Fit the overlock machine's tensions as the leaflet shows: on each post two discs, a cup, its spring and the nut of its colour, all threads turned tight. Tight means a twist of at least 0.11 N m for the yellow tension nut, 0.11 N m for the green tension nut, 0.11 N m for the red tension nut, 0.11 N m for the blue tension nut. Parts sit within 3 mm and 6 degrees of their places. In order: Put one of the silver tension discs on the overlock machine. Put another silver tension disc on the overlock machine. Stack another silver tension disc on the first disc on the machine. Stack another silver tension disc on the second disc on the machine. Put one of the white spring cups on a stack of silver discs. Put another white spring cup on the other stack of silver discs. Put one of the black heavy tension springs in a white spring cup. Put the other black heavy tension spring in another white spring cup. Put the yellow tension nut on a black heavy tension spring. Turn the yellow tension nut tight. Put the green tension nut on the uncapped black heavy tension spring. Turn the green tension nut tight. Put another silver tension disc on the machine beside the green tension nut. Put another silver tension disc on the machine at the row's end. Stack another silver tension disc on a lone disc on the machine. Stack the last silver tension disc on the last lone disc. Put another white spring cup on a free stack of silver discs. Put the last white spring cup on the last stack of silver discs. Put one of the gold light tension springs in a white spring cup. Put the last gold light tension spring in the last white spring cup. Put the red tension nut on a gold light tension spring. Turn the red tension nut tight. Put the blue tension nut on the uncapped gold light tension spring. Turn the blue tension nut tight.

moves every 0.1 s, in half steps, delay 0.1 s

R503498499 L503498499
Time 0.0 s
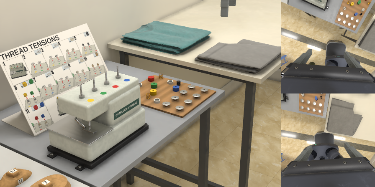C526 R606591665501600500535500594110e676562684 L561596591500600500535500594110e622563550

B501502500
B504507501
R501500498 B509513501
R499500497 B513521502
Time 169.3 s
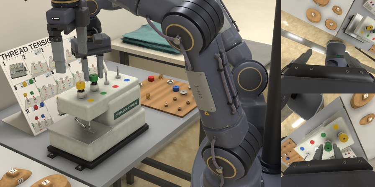C526 R459643580500600500427501432033e533575603 L458596496500600500528500596110e522563459

R503498499500426500500
R503498499500468500500
hold
R502498501499500502484
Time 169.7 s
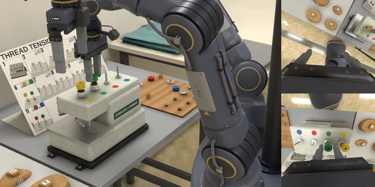C526 R459643579500600500454501411033e532576604 L458596496500600500528500596110e522563459

hold
hold
hold
hold
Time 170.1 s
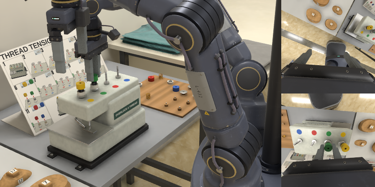C526 R459643579500600500454500411025e533576605 L458596496500600500528500596110e522563459

hold
R502500501500504500500
R502500501500538500490
R502500501500580500500
R502500501500608500500
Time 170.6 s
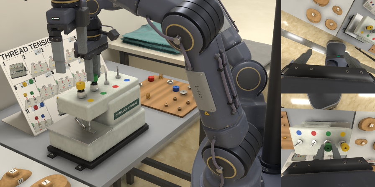C526 R459643579500600500431500428024e533575603 L458596496500600500528500596110e522563459

R502500501500612500500
R502500501500616500500
R502500501500614500500
R502500501498614499500
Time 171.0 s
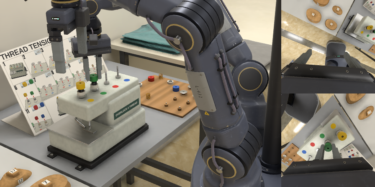C526 R459643579500600501400500502024e534573599 L458596496500600500528500596110e522563459

R504500501498614499500
R504500501500614500500
R504500501500614500500
R504500501500614500500
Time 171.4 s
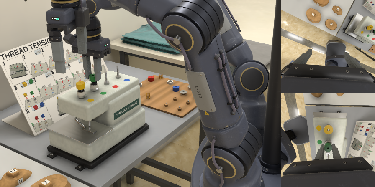C526 R458643579500600500433500575024e534571595 L458596496500600500528500596110e522563459

R504500501500614500500
R504500500500614500500
R504500500500616500500
R504500500500614500500
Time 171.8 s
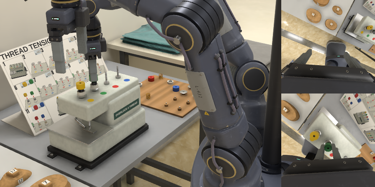C526 R458643579500600500500500600024e535570590 L458596496500600500528500596110e522563459

R504500500500612500500
R504500500500612500500
R504500500500616500500
R504500500498616499500
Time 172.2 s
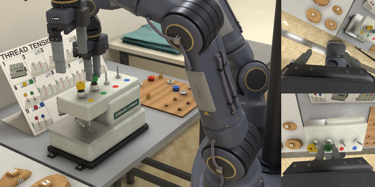C526 R458643580500600500580500559024e536568585 L458596496500600500528500596110e522563460

R503500499498612499500
R503500499500614500500
R503500499500616500500
R503500499500616500500
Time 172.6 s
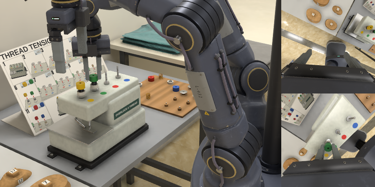C526 R459643580500600500600500493024e535568580 L458596496500600500528500596110e522563460

R503500499499616502500
R503500499499612502500
R503500499500614500500
R503500499500614500500
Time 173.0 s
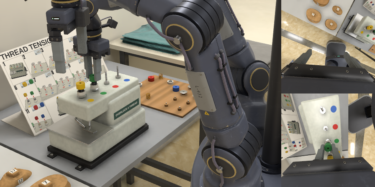C526 R459643579500600500562500421024e535567574 L458596496500600500528500596110e522563460

R503500499500612500500
R502500501500576500500e495504468
R502500501500534500500
hold
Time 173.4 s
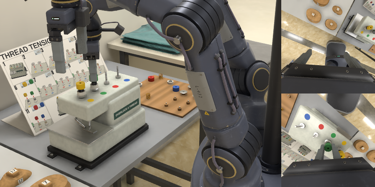C526 R459643579500600500501500400024e535568568 L458596496500600500528500596110e522563460

hold
R502500501500500500510
R502500501499500502509
hold
hold
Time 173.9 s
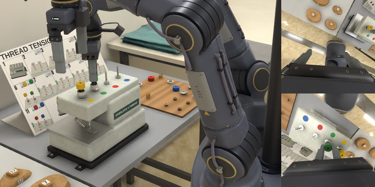C526 R459643579500600500500500400034e535568568 L458596496500600500528500596110e522563460

hold
hold
R503498499500494500500
R503498499500480500500
R502498501500456500500
